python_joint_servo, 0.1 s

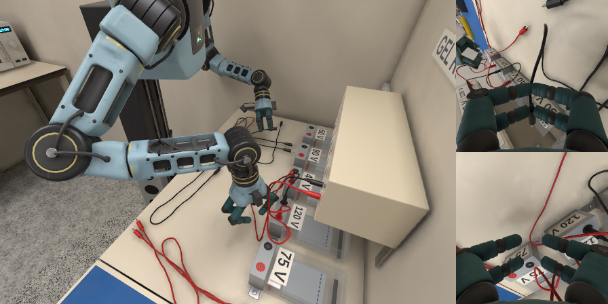R joints -42 39 12 131 34 -80 -14, 279 -342 87, 15 0 -99, 84 53 12, 25, tips 19 -20 109, 19 20 109, -19 20 109, -19 -20 109. L joints -5 33 -33 112 65 -55 -74, 336 19 97, 10 -77 -63, 20 64 -74, 0, tips 19 5 107, 19 -6 107, -19 -10 107, -19 10 107. Torso joints 884. Base. Camera 249 -698 580, -6 78 -63, 100 7 -2
right.servo_j([-0.737, 0.688, 0.214, 2.294, 0.598, -1.390, -0.246])
right.gripper.move(0.025)
right.move_thumb(0.019, -0.020, 0.109)
right.move_index(0.019, 0.020, 0.109)
right.move_middle(-0.019, 0.020, 0.109)
right.move_ring(-0.019, -0.020, 0.109)
left.servo_j([-0.090, 0.569, -0.582, 1.950, 1.131, -0.952, -1.299])
left.gripper.move(0.000)
left.move_thumb(0.019, 0.005, 0.107)
left.move_index(0.019, -0.006, 0.107)
left.move_middle(-0.019, -0.010, 0.107)
left.move_ring(-0.019, 0.010, 0.107)
torso.move(0.884)
base.move(0.000, 0.000, 0.000)

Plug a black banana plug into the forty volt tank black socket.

right.move_thumb(0.019, -0.021, 0.110)
left.servo_j([-0.174, 0.445, -0.544, 1.884, 1.324, -0.839, -1.281])
left.move_thumb(0.019, -0.009, 0.093)
left.move_index(0.019, 0.016, 0.083)
left.move_middle(-0.019, 0.012, 0.084)
left.move_ring(-0.019, -0.012, 0.085)
